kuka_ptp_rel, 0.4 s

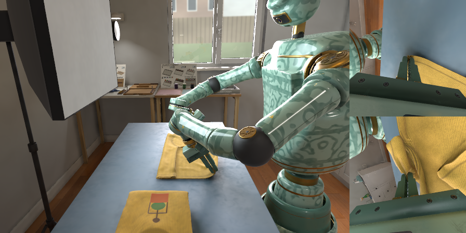R joints 71 36 -82 85 154 -138 8, 377 -201 40, -69 0 -72, 71 12 -69, 4. L joints 69 28 -76 91 139 -131 21, 388 127 38, -53 0 -85, 85 1 -53, 4. Torso joints 280. Base. Camera 491 846 461, 4 -95 -30, -100 -4 -2

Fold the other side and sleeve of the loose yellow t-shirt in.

R: PTP_REL {A1 1.90, A2 -2.72, A3 -0.09, A4 -6.24, A5 1.36, A6 -2.67, A7 -7.62}
R: GRIP(0.0)
L: PTP_REL {A1 1.48, A2 -1.69, A3 -1.43, A4 -4.77, A5 4.22, A6 -1.90, A7 -0.92}
L: GRIP(6.1)
